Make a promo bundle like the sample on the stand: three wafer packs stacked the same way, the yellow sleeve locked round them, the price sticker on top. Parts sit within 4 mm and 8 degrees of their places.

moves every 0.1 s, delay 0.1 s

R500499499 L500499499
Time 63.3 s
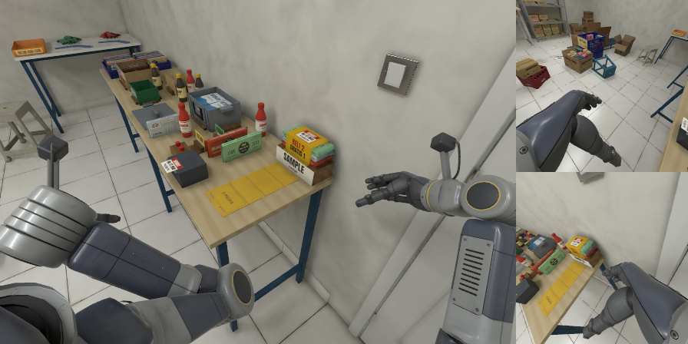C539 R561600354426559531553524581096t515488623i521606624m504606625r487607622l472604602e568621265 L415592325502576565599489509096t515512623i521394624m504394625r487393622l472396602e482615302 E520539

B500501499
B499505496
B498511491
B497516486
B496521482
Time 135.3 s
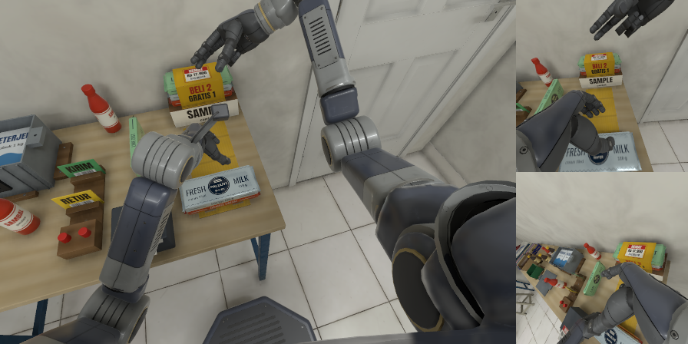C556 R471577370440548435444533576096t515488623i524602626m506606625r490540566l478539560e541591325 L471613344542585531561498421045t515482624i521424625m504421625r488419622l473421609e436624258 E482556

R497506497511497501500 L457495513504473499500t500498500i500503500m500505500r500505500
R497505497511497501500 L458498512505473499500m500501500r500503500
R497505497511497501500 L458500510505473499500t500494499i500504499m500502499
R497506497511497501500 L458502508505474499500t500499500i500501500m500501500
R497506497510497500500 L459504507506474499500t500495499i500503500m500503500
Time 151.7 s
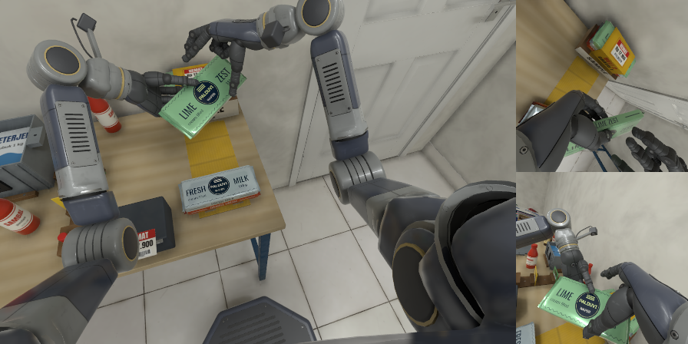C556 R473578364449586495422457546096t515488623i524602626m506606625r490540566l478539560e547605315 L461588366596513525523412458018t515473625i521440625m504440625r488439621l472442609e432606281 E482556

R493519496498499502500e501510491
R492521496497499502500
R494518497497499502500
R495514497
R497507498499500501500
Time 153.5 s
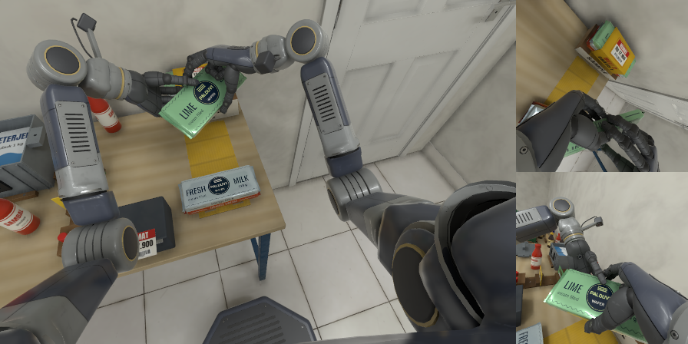C556 R469589362446584489423457547085t515494624i524595625m506594625r490540566l478539560e547611310 L461588366596513525523412458018t515473625i521440625m504440625r488439621l472442609e432606281 E482556

Rt500505501i500497500m500499500
Rt500509502i500494501m500497500r500500498l501500498
Rt500514502i500493501m500495500r500500497 Lt502488497m499502499
Rm500494500r500500497l501500497
Rr500500497
Rm500493500r500500497l501500497
Rr500500497
Rr500500497l500500498
Rm500494500r500500497l500500498 Lt502491498i500506499m500502500
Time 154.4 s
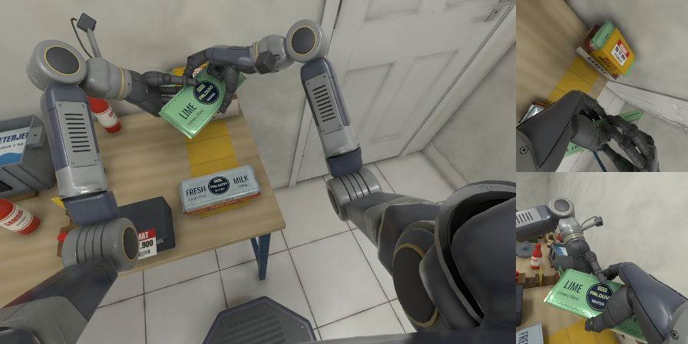C556 R469589362446584489423457547082t515497625i524594626m506594625r490540560l479540555e547611310 L461588366596513525523412458018t515473625i521440625m503440625r488439621l472442609e432606281 E482556

Lt501497500i500502500m500501500
Rt500511501r500501498l500501498 Lt500501500i500499500m500499500r500499500l500499500
R500500498 Lt500502500i500498500m500498500r500497500l500498500
Lt500503500i500497500m500496500r500496500l500496500
Rr500501499l500501499 Lt500504500i500496500m500496500r500495500l500495500
Lt500509500i500490500m500490500r500490500l500489500
Lt500506500l500490500
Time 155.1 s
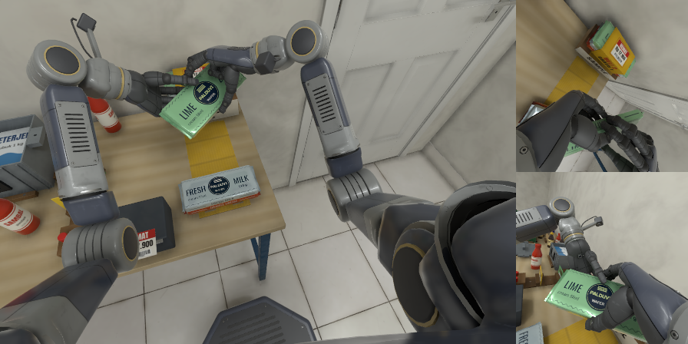C556 R469589362446584489423457547080t515498625i524593626m506593625r490541557l478541552e547611310 L461588366596513525523412458028t515477625i521435626m503434625r488434621l472437609e432606281 E482556

Rr499501499 Lt500503500m501494500l500490500
Lt500498500l500494500
hold
hold
L498499499
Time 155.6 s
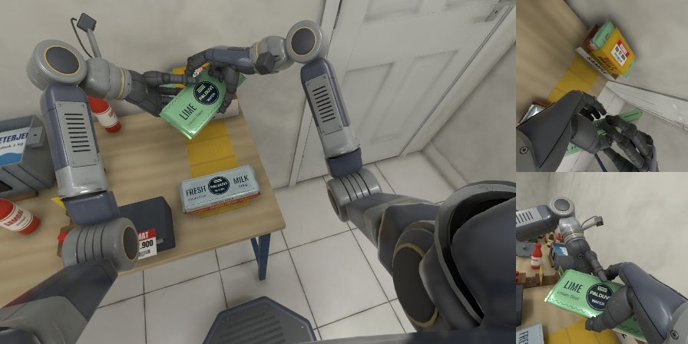C556 R469589362446584489423457547080t515498625i524593626m506593625r490542556l478541551e547611310 L461588366596513525523412458038t515480625i521427626m504427625r488426621l472424609e432606281 E482556

L490497499
L481494500
R500503496499502500500 L472490501
R501509490497505499500 L467489502t502499499
R501521480493511498500 L476492501
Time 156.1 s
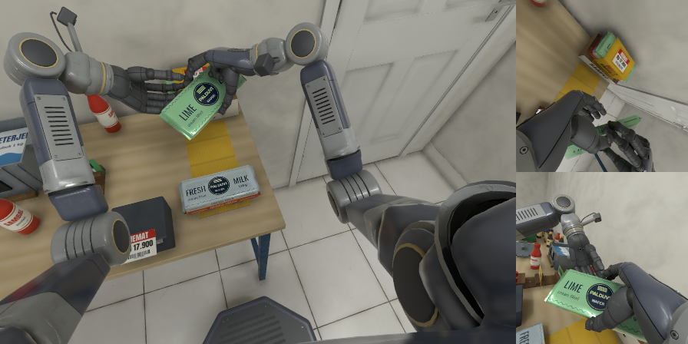C556 R469591361447584489425458551080t515498625i524593626m506593625r490542556l478541551e547613307 L450585367596513525523412458038t514480625i521427626m504427625r488426621l472424609e427602283 E482556

R502532471489517497500 L488495499t501500500
R503540466486520496500 L496497499
R503542466485520496500
R502543468485520495500
R502543471486521495500
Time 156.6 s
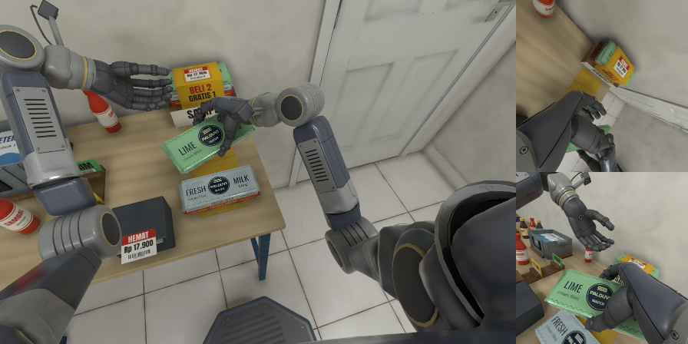C556 R470610346448584487444477579080t515498625i524593626m506593625r490542556l478541551e547625289 L447584367596513525522412458038t515480625i521427626m504427625r488426621l472424609e426601284 E482556

R503540475487519495500
R503535479489516495500
R502526485492512496500
R501518491494508498500 L501500499
R501509495497504499500
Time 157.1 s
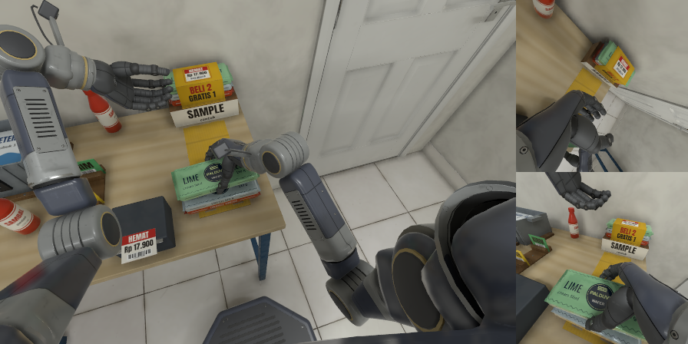C556 R472629335450585485469498595080t515498625i524593626m506593625r490542556l478541551e546631268 L447584367596513525523412458038t515480625i521427626m504427625r488426621l472424609e426601284 E482556

R501503498
hold
hold
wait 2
L501498498
hold
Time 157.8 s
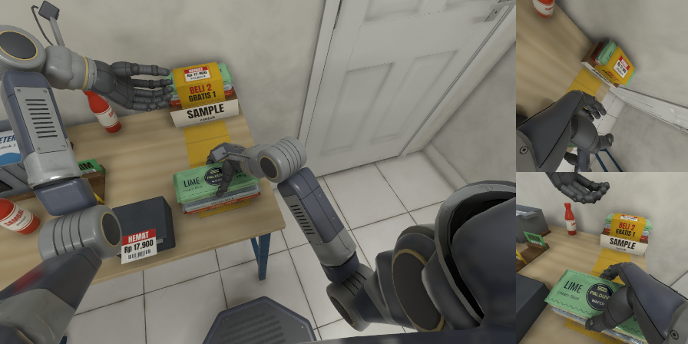C556 R472630334450586485471500596080t515498625i524593626m506593625r490542556l478541551e546631267 L447584367596513525523412458038t515480625i521427626m504427625r488426621l472424609e426601284 E482556

hold
hold
R501505500499501499500
R502511500499502498500
R502512500
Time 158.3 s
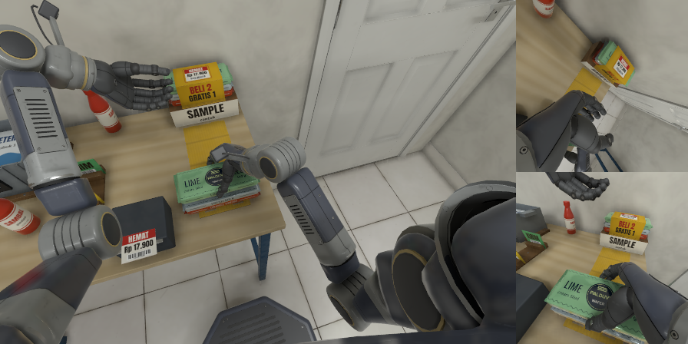C556 R472633335451586485473502596080t515498625i524593626m506593625r490542556l478541551e546631266 L447584367596513525523412458038t515480625i521427626m504427625r488426621l472424609e426601284 E482556

R501509499
R500505499
hold
R501500499499500499500
hold
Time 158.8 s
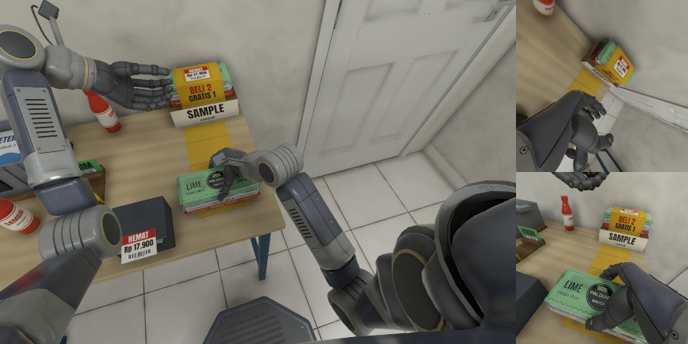C556 R472636335452586485473502596080t515498625i524593626m506593625r490542556l478541551e546631264 L447583367596513525523412458038t515480625i521427626m504427625r488426621l472424609e426601284 E482556

R500500499500500500500
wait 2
Rt501507501i499495500m500496500r500501500
Rt500502500i500498500m500499500
Rt500499500i500501500m500501500r500499500
Rt500498500i500502500m500502500r500499500
Rt500497500i500504500m500503500
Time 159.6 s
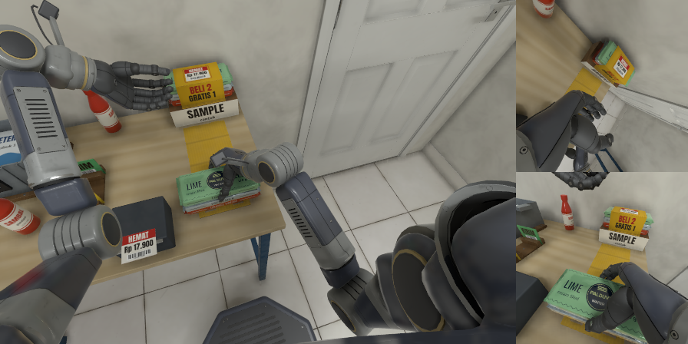C556 R472636335452586485473502596085t515495624i524595625m506595625r490542556l478541551e546631264 L447584367596513525523412458038t515480625i521427626m504427625r488426621l472424609e426601284 E482556

Rt500497500i500504500m500504500
Rt500494499i500509499m500511500r500500503l500499501
Rt500495499r500499504l501498505
Rt500496499i500505499r500499507l500499504
Ri500502500l500499503
Rr500500504l500500502
